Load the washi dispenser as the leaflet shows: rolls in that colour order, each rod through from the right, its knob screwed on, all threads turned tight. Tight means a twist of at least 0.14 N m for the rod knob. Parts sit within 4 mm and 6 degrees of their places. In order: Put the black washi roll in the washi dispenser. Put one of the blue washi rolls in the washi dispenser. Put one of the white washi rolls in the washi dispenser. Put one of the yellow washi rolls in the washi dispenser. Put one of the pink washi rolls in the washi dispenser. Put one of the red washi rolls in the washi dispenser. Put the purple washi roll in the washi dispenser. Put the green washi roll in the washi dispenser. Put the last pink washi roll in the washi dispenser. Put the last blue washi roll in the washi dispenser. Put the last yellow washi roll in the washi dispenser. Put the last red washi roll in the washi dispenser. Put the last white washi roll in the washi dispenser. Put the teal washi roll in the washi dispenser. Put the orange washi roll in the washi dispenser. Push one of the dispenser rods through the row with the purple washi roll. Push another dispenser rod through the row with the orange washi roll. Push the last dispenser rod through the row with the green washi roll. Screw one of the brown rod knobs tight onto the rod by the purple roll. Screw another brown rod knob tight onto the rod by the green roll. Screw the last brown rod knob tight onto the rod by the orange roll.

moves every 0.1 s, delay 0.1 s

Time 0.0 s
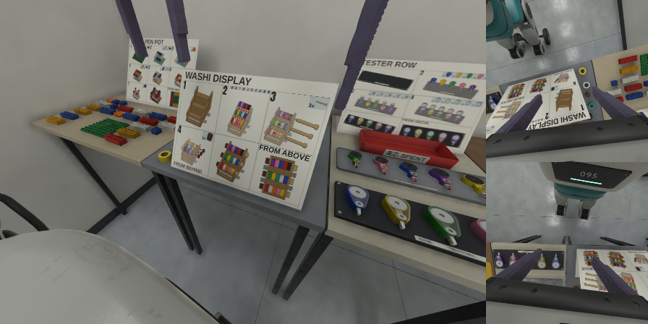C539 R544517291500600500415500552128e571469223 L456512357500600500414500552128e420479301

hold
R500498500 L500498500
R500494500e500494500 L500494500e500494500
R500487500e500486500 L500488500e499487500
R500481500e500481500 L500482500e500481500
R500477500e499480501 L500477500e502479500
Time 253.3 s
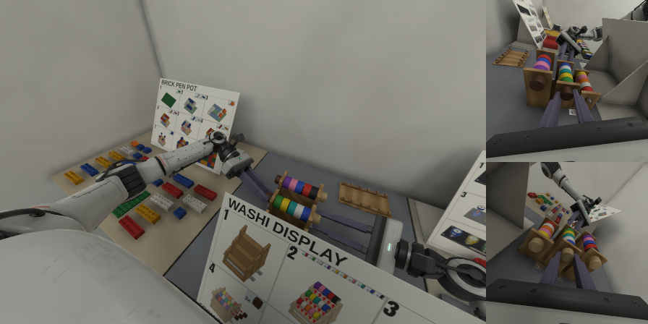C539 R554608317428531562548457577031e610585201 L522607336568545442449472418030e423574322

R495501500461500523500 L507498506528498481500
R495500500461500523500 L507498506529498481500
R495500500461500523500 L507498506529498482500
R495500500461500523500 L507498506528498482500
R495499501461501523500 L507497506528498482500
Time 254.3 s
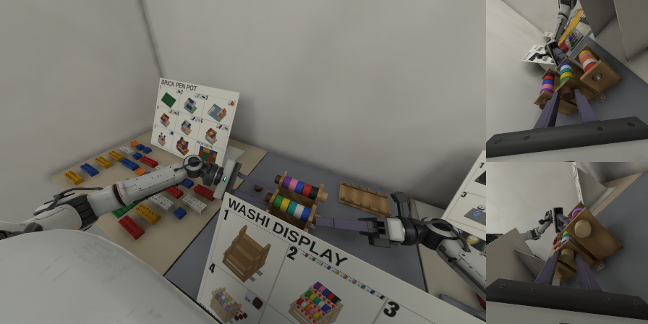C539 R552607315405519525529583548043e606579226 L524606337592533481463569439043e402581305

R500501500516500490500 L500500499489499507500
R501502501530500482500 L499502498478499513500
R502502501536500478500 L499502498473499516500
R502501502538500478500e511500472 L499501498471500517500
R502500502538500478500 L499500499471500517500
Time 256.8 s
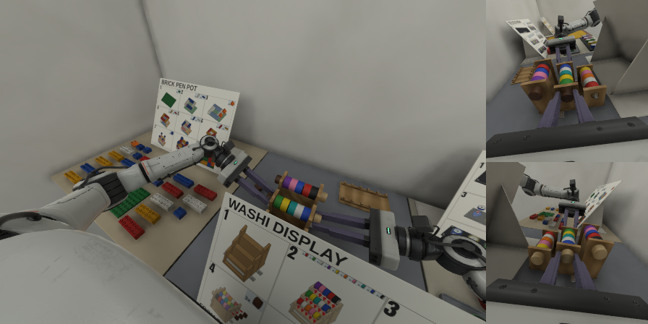C539 R553608317419534547552507585031e611581210 L524606336578546457448509415031e413576317

R499500499461500522500 L504502507530498483500e477504481
R499500499462500522500 L504502507529498483500
R500499500465500521512 L504501507528498484512
R500500501478500513500 L504501507518498490500
hold
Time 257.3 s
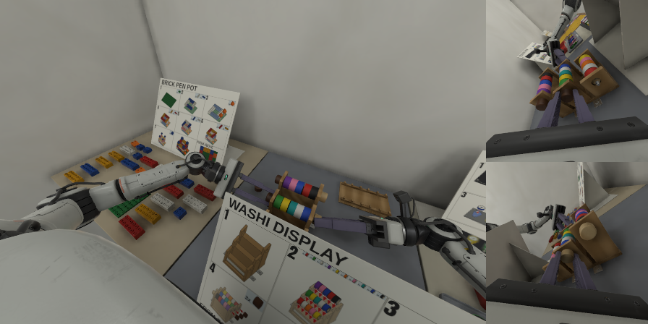C539 R552608316406521526532578553031e607579225 L524607336591535478460565435031e402579307

L503501503502499499500
R500500500503501498500 L501499501499499501500
R501501501516501491500 L500500499489499507500
R501502501530500482500e512497480 L500500499478500513500
R502501501537500477500 L500501498473500516500
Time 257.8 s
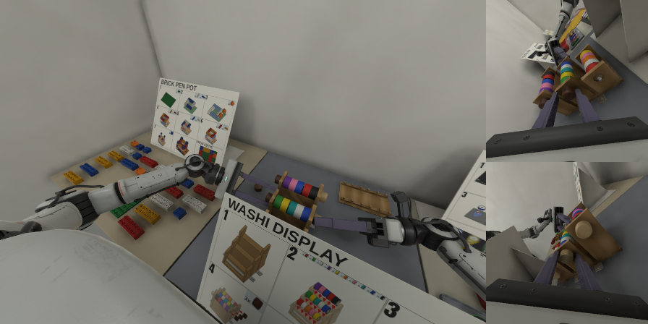C539 R552608316406522527534576556043e607579224 L524607337591536480460563433043e402579307

R502501501538500477500 L500500498472500517500
R501501502538500478500 L500500498472500516500
R501500502538500478500 L500500499472500516500
R502500502538500478500 L500500499472500517500
R502500502537500478500 L500499498472500517500
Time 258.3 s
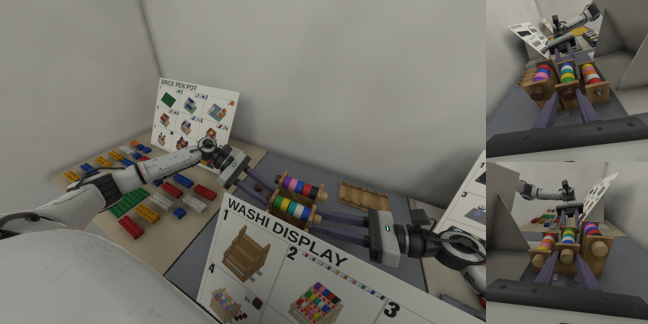C539 R553608316420534549553502585043e612580209 L524607336577546457448507415043e414575318

R501499502537500477500 L499500498472500516500
R501499502538500477500 L500499499472500516500
R501499501538499478500 L500500499472500517500
R500499501535499479477 L500500499475500516477
R500499501522500487500 L500499499485500509500
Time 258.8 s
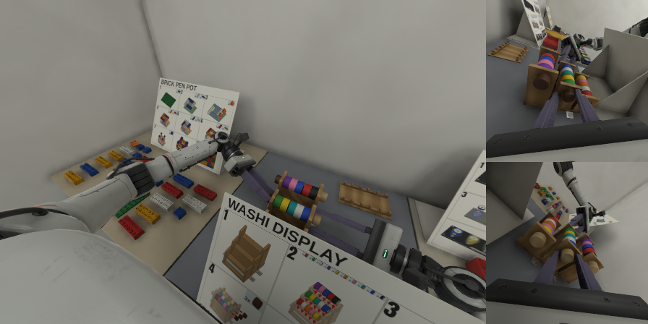C539 R553608318433523571536427558043e606590195 L524607336563539432456447428043e432574325

L500500499495500503500
hold
L500501500
hold
R500501500497500501500 L501501501503499499500
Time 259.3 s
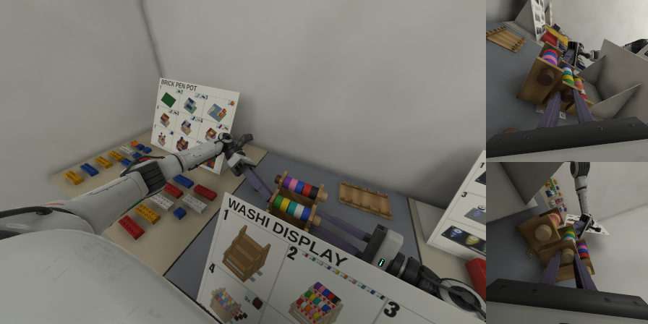C539 R554607318436517575526413543031e602594193 L523606335559534427461434437031e438573326

R500501500484500509500 L501502501512499493500
R499502499470500518500 L501502502523499487500
R499502499463500522500 L502503502528499484500
R499502498461500523500 L502503503529499483500
R499502498461500523500e512480526 L502503504529499483500
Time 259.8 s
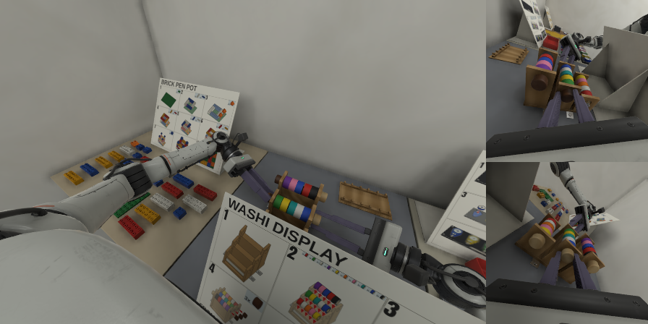C539 R553608318430528566543443570031e609587199 L523606336566542438452461421031e426574323

R499502498462500522500 L503503504529499484500
R499501498462500522500 L503503505530499484500
R499501498461500522500 L503503505530499484500
R499500499461500522500 L504502506530499483500
R500500499462500522500 L504502506529499483500
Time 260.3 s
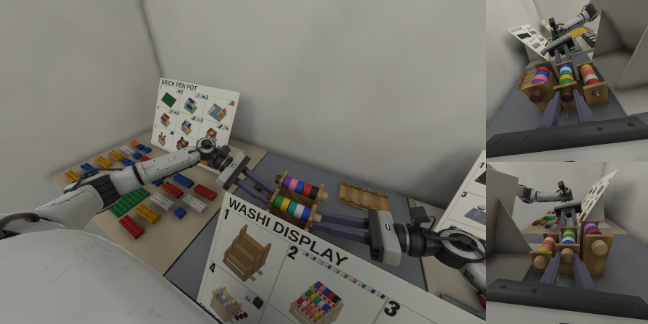C539 R553608316416533542551524583031e612579213 L524606336581545462449522417031e410576315

R500500500462500522500 L504502507529498483500
R501500500465500521500 L504502507528498484500
R501500501478500513500 L504501507518498490500
L504502507507498497500
R502501502499501500500
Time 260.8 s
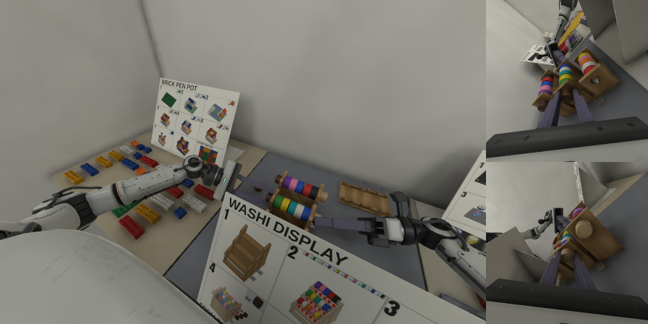C539 R552607315405519525529582549031e607579226 L524606336592533480462568437031e401580305

L505502507502498500500
R502501502 L501501501500500500500
hold
hold
hold
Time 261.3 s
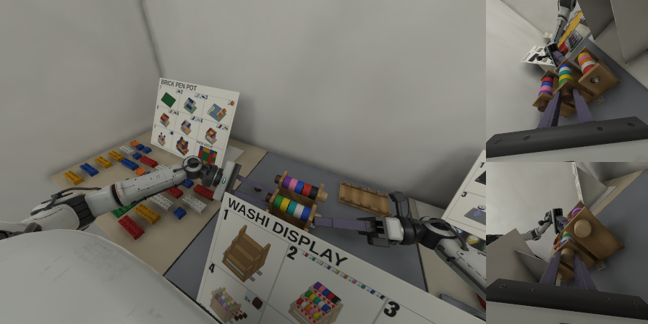C539 R552607315405519524529583548031e606579226 L523606335592533480462569438031e401580305

L500500500500500500500
hold
hold
hold
R502500501500501499512 L500500500500500500512
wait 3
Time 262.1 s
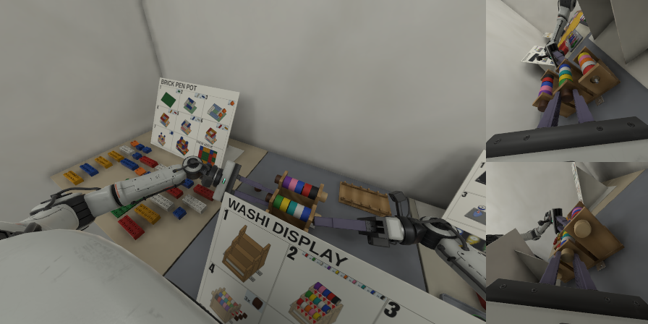C539 R552607315405519524529583547031e607578226 L523606335592533480462569438031e400580304

hold
hold
hold
R499501500510500494500 L502501503494499504500
R500502501526500485500 L503502505483498511500
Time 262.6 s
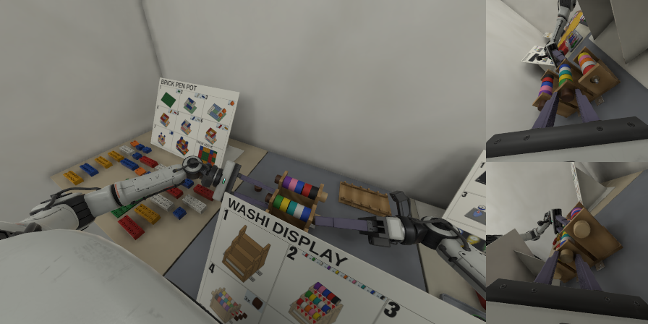C539 R552607315405520525530583547043e607578226 L523606335592533480462569438043e400580304

R501502501535500479500 L503501504475499516500
R501502501538500478500 L501501501472500517500
R501501502538500478500 L500500499472500516500
R502500502538500477500 L500500499472500516500
R502500502538500477500 L500500498472500517500
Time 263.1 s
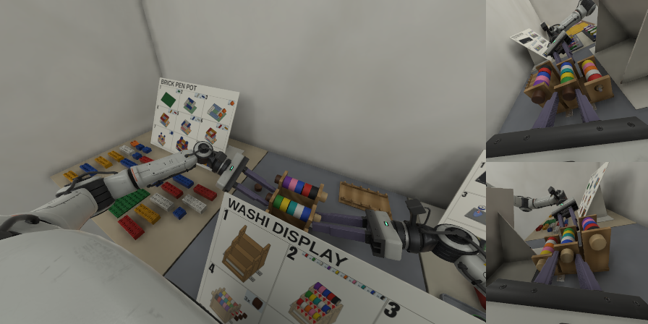C539 R552608316415533542551526582043e611580213 L524607337582545464450524417043e410576315

R501500502537500478500 L500500498472500517500
R501499502537500478500 L500499498472500516500
R501499502538499478500 L500499499472500516500
R501499501538499478500 L500499499472500516500
R500499501537500478477 L500500499473500516477
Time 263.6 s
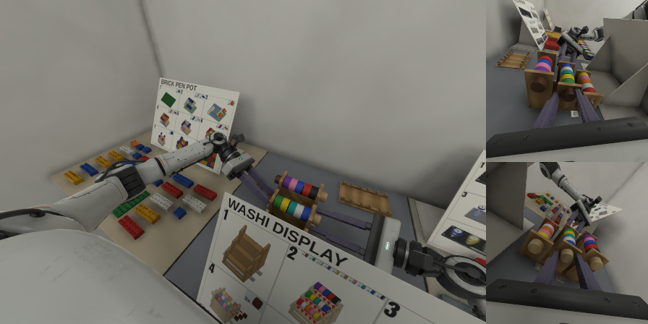C539 R553608317430529565544445571043e609586199 L524607336567543439452462421043e426574323

R501499501528500483500 L500500499480500512500
R501500501513500492500 L500500499492500506500
L500500500
hold
hold
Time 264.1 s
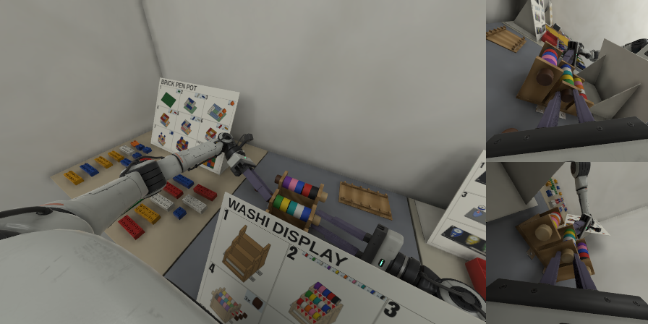C539 R554607318436517575526413542031e602594192 L523606335559534427461434436031e437573326

hold
R499501500489500507500 L501502501508499496500
R499502499474500516500 L501502502519499489500
R498502498465500521500e523473520 L501503502526499484500
R498502498462500522500 L502503503529499483500
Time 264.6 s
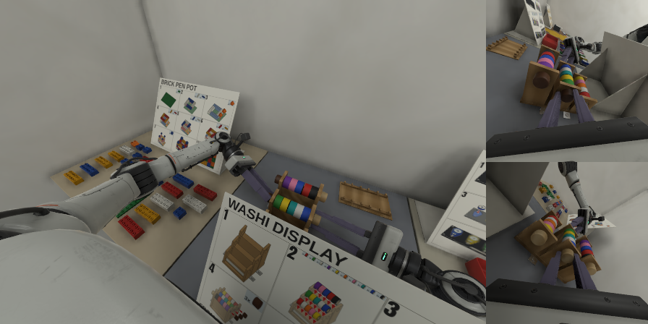C539 R553608318432524569539431562031e606590195 L523606335564540434454451426031e432574325

R498502498461499522500 L502503503529499484500
R498502498461499523500 L502503504529499484500
R498501498461500523500 L503503504530499484500
R498501498462500522500 L503503505530498483500
R499500498462500522500 L503503505529498483500
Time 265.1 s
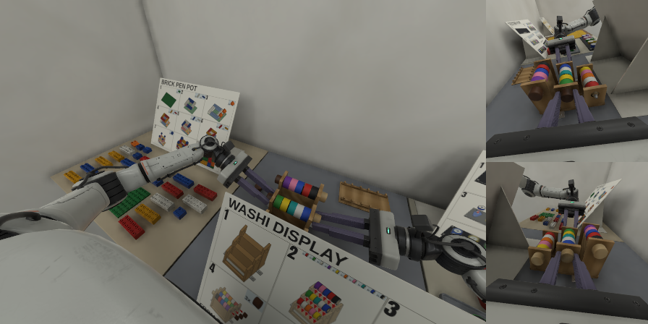C539 R553608317418533547552509585031e612581209 L524607336578546458448511415031e415575318

R499500498462500522500 L504502506529498483500
R499500499462500522500 L504502506530498484500
R499500499462500522512 L504502506530498484512
R500500500472500516500 L504502507523498488500
R501500501487500507500 L504501506511498494500
